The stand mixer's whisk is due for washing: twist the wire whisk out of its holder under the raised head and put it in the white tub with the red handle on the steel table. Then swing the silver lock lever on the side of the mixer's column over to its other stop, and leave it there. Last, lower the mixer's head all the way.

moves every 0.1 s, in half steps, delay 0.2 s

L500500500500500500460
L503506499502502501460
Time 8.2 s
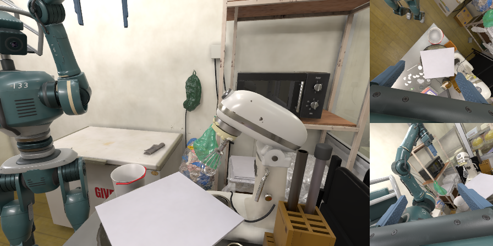C518 R333477366588506546540539417110e257544341 L441473399500600500595500530110e383455430

L508514496504504501460
L520532492507510505460e511508470
L533552486512516508460e518516449
L547574481516524508467e529520442
L559590477518530509500e540522447
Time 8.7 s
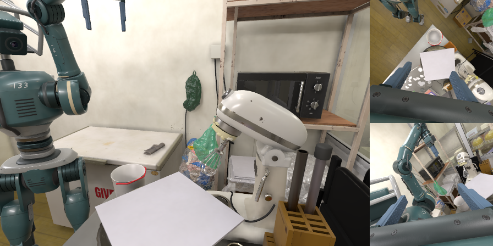C518 R333477366588506546541539417110e257544341 L445481397496600507598502521069e385456424

L566600475518534502500e537530439
L571604473519538494500e528532440
L576606472519540483500e514530448
L580602473518542473500e502528454
L579596475519542464500e485530452
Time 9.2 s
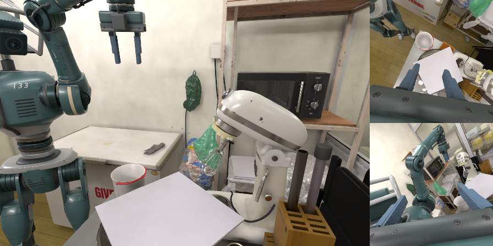C518 R333477366588506546540539417110e257543341 L462505391502597523600499493050e393463410

L576588476521540459500e475534451
L574580478523538455500e472540447
L571572479525538454500e472546447
L571568481531538456500
L566562481535538462500
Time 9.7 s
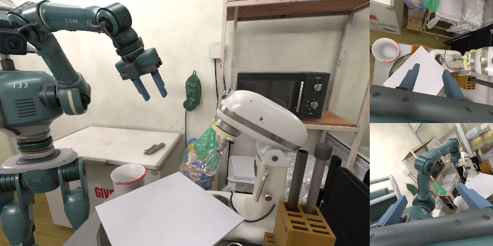C518 R333477366588506546540539417110e257544341 L482528386544583533585472456050e389473396

L564560482539538467500
L562556486543540475500
L557550489545540482500
L554546492548540490500
L550542492550540497500
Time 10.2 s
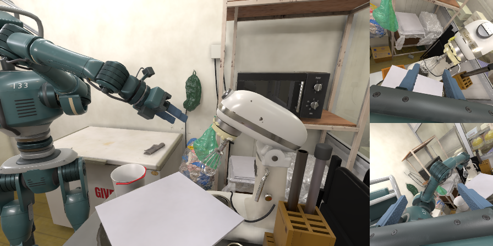C518 R333477366588506546540539417110e257543341 L498544383575555537556476421050e388491382

L547538493550538503500
L546534497545534505500e531530490
L544530503538530505500e534524493
L537526505526520505500e531520496
L528518504e527520497
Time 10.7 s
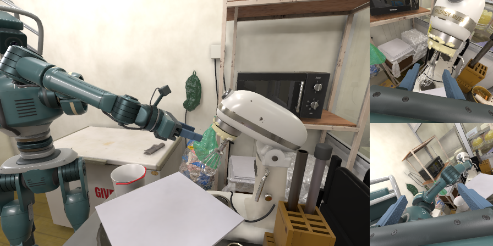C518 R333477366588506546540539417110e257543341 L511554382585543531527514405050e396502378

L518510504503502499500e517510500
L508504503e508502501
Le502500501
hold
hold
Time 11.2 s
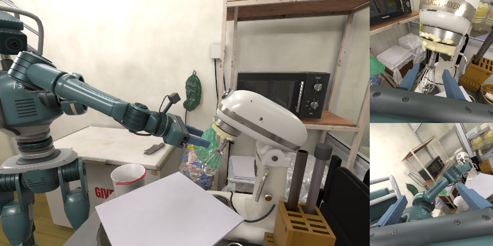C518 R333477366588506546541539417110e257544341 L515557383586542530523520405050e399505378

L504502501
L511506504
L523516506500502500500
L536526511
L543532516501504498500
L548530515
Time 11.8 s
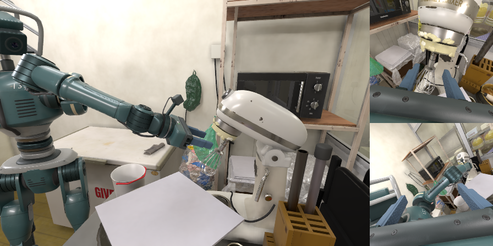C518 R333477366588506546541539417110e257544341 L519560384586542529523520405050e404507378

L544528514
L542522513
L534518512
L525510507
L514506503
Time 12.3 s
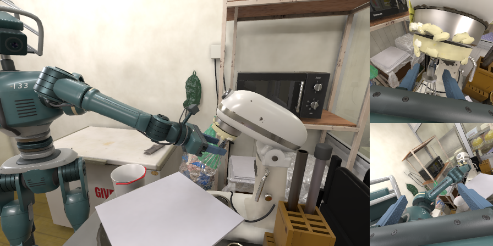C518 R333477366588506546540539417110e257544341 L530566387587541528522519404050e414515379

L506502502
hold
hold
L500500500498500499460
L500500500498500499460
L500500500500500500460
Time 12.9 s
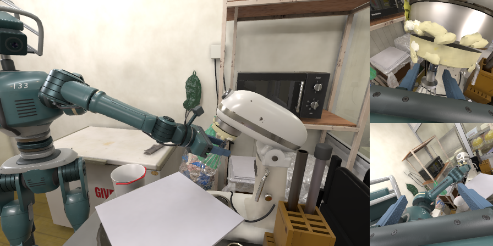C518 R333477366588506546541539417110e257544341 L532567388587541528522519404045e416516379

L500500500500502500463
hold
L500500500500500500500
hold
hold
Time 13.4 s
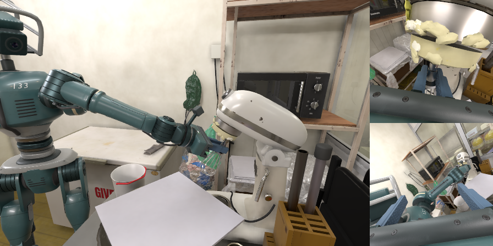C518 R333477366588506546541539417110e257544341 L532567388587541527521519404018e416516379

hold
L501500498497506501500
L501500498493514502500
L501500498489522502500
L501500498486528503500
L498500499484532503500
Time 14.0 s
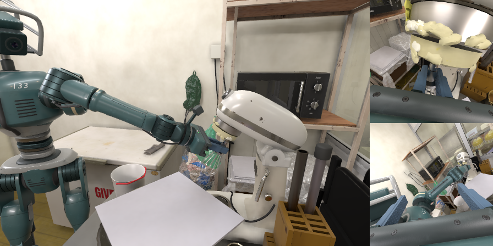C518 R333477366588506546541539417110e257544341 L532567387589543517512514402018e415514380

L497500501484534503500
L497500501484532503500
L497500501483532505500
L498500499483534505500e531484520
L498500499484534503500
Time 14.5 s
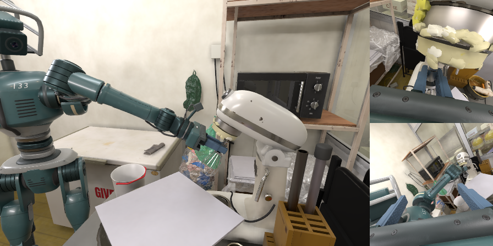C518 R333477366588506546541539417110e257544341 L532567386587545481479498402018e419508383

L498500499484532503500
L497500501484532503500
L497500501483532505500
L496500501484532503500
L497500501489526502500e540490536
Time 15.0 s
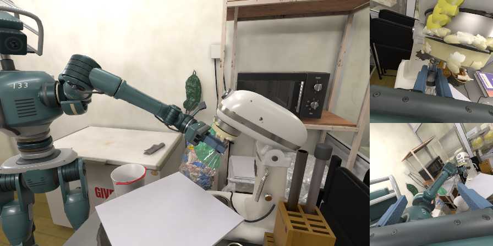C518 R333477366588506546541539417110e257544341 L532567385577542453454485412018e429506390

L497502503493518502500
hold
hold
L497502503499500502500
L496502501
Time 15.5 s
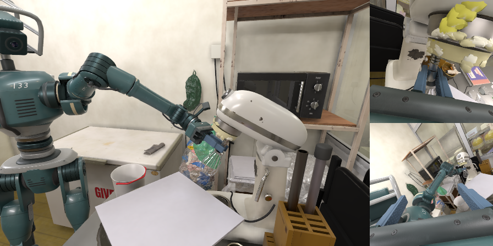C518 R333477366588506546541539417110e257544341 L532567385569540440443479420018e435505395

L492502497499502502500
L489504496
L487506495
L485510495
L485512495501504503500
L482514496
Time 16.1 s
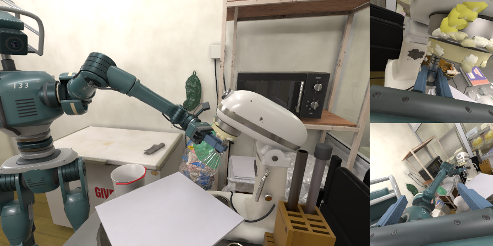C518 R333477366588506546540539417110e257543341 L532567385570539440443478420018e435505395

L482514496
L484512496
L487506495
L488510498
L488510498
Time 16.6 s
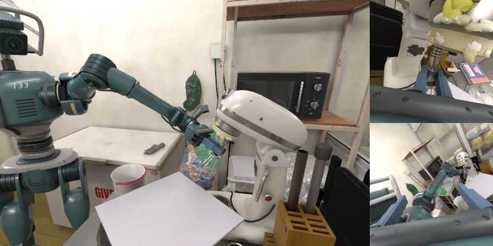C518 R333477366588506546540539417110e257544341 L530570385569540439443478421018e435506394

L488510498
L493510502
L497508501
hold
hold
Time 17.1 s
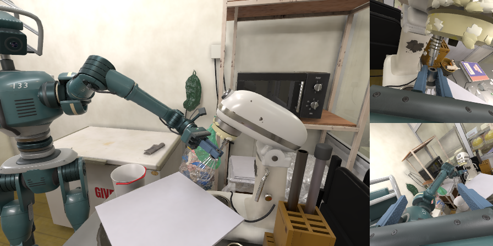C518 R333477366588506546541539417110e257543341 L528573384568540439442478421018e435507394

hold
L491496507502504501500
L480494514503508499500
L461488526505516498500
L440484536507524498500
L415482542510534497500
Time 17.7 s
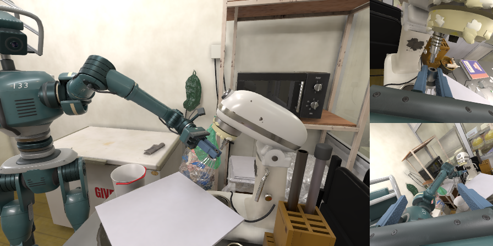C518 R333477366588506546541539417110e257544341 L523572387565541436437480424018e434506394

L393484542512542496500
L376490532515548495500
L365496522515554495500
L362500512515554495500e486484497
L360502511514554497500e489452517
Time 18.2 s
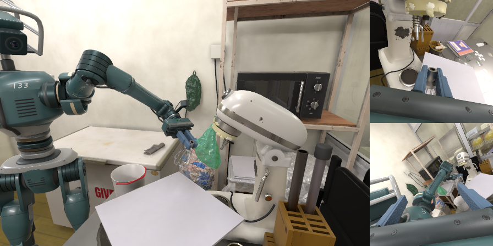C518 R333477366588506546541539417110e257544341 L499569396543546423416490447018e431503393

L359502513516556497500e487428531
L357504514517556495500e483420541
L359508513515554495500e478438526
L370516513512548496500e475476499
L394532511511536498500e483506483
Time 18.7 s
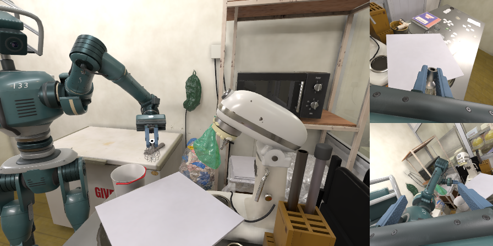C518 R333477366588506546541539417110e257543341 L463569399507556418401498490018e427488399

L421542508507522498500
L449536505
L473526505
L489514502502502501500
hold
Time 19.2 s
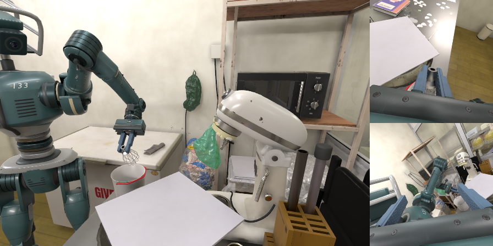C518 R333477366588506546541539417110e257543341 L442577402491561421401500512018e426491396

hold
hold
hold
R500508500e500508500 L500506500e500508500
R500522500e500522500 L500520500e500522500
R500536500e500536500 L500536500e500536500
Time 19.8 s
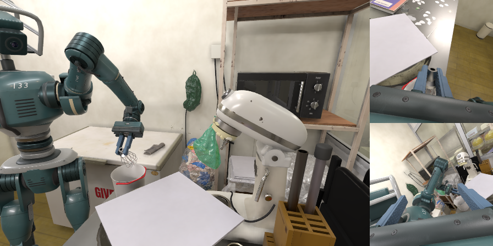C518 R333478366588506546541539417110e257544341 L441579402490562422401500513018e426492396

R500546500e497546501 L500548500e504546501
R500554500e497552503 L500554500e506550500
R500550500e497550501 L500548500e504548499
R500542500e500542500 L500542500e500542500
R498538499e501540498 L500538500e498540499
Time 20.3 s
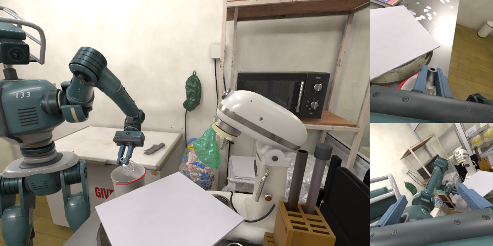C518 R333490366589506546540539417110e256556342 L441592402490562422401500513018e428503396

R500540500e500540500 L500540500e498540499
R500540500e500540500 L500538500e498540499
R500540500e500540500 L500538500e500540500
R500538500e500540500 L499538502e500538500
R500538500e500538500 L500538500e499538502
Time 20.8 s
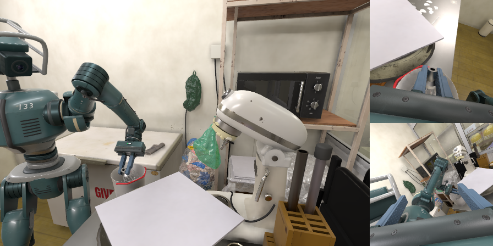C518 R333501366588506546540539417110e256566342 L441602402490562422401500513018e428514396

R500534500e501536498 L500534500e496536501
R500526500e504528495 L500524500e489530500
hold
L500502500
hold
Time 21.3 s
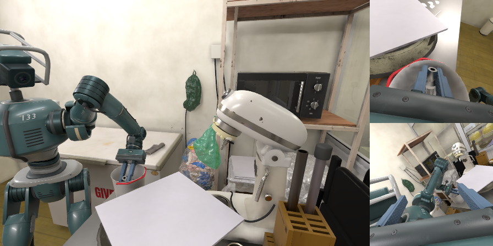C518 R333507366588506546541539417110e257574341 L441608402490562422401500513018e426521396

hold
hold
L500500500500500500510
hold
hold
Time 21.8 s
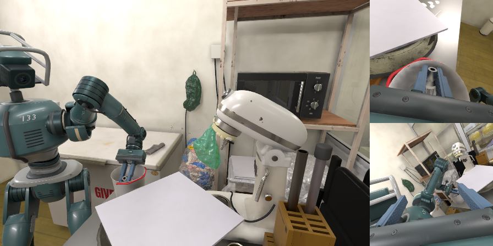C518 R333507366588506546541539417110e257574341 L441608402490562422401500513026e426521396

hold
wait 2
L499488504500500500540
L500470506500500500540
L502442511499498502540e472450520
L504418512497496501540e457424536
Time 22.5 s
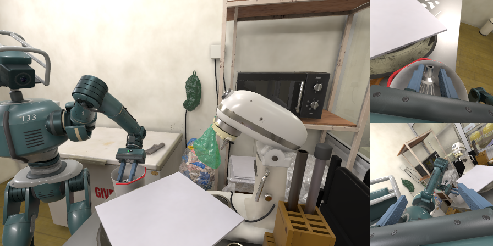C518 R333507366588506546541539417110e257574341 L441604403490562422401500513045e425519396

L508392503492490506540e434410547
L512376490488484510540e415408552
L517366483485478514540e403424544
L520368480482476515533e408448531
L534382472476470519500
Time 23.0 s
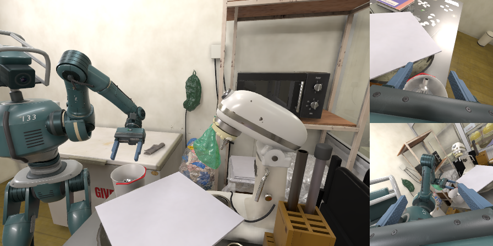C518 R333507366588506546541539417110e257574341 L444577402496555417400494502086e407498407

L549402464473464522500
L565434462470460525500
R500500500 L574462459470460525500
L581486459470458525500
L583500460470458525500
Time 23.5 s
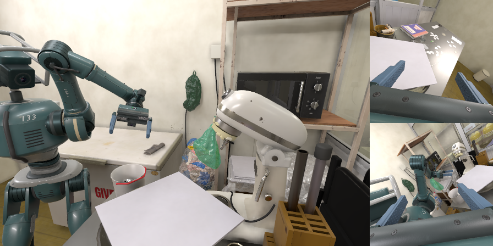C518 R333507366588506546541539417110e257574341 L457555393515535408407472475110e397494410

L584508460470458525500e531516486
L584510462470458525500e528518482
L584512462470456525500
L583512464470456525500
L585512465470458525500
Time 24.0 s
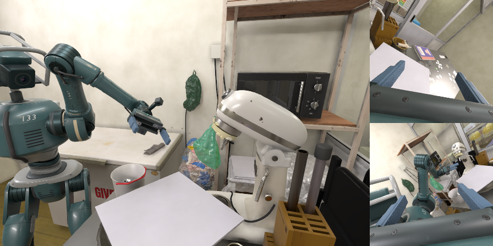C518 R333507366588506546540539417110e257574341 L481556382546515413434441455110e403498407

L585514465470458525500
L585516465472456526500
L582516466472456526500
L582516468470456525500
L584518468470456525500
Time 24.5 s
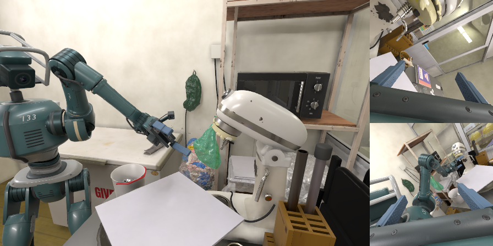C518 R333507366588506546540539417110e257574341 L500558374571507430464419455110e408502403

L584522468472458526500
L586526467470460523500
L589536466471464517500e530574447
L591548465473468510500e533602433
L584560468480478497500e536622436
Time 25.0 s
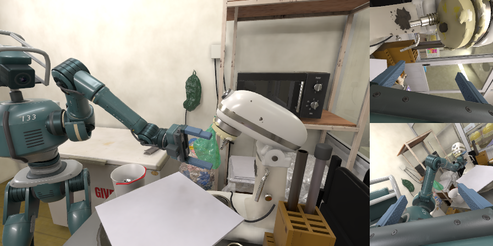C518 R333507366589506546540539417110e257574341 L525563364591507459496403475110e414512395

L573564473484488486500e543630452
L566566477488494481500e541644462
L562562480492498480500e545636482
L559550479497500484500
L559530483500500489500
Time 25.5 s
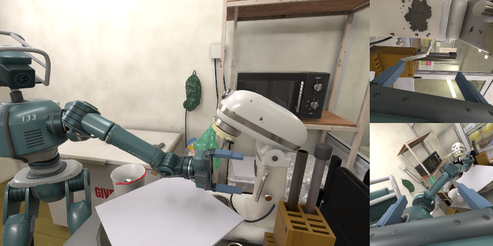C518 R333507366589506546540539417110e257574341 L543578357594491466486402487110e424545384

L547514487
L503496497499500497500
hold
hold
hold
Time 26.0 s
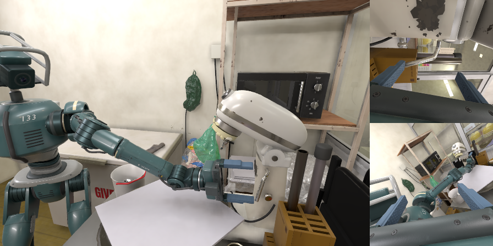C518 R333507366588506546541539417110e257574341 L545579356593489466484402488110e428551385

hold
L500510500
L505518498503502499500
L520514492
L534504489501500498500
L532498488
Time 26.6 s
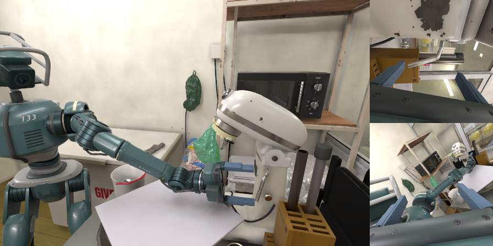C518 R333507366588506546541539417110e257574341 L547581355593489465483402487110e430554386

L524500492
L513498494
hold
hold
hold
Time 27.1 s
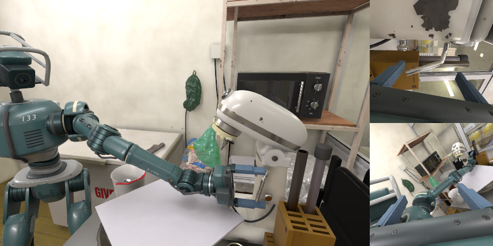C518 R333507366588506546541539417110e257574341 L552581353593488466483402488110e434558389

L496494499498500495500
L494488500497500490500
L492482499496500488500
L492478497497502490500
L491468495497502490500
L490458492497502490500
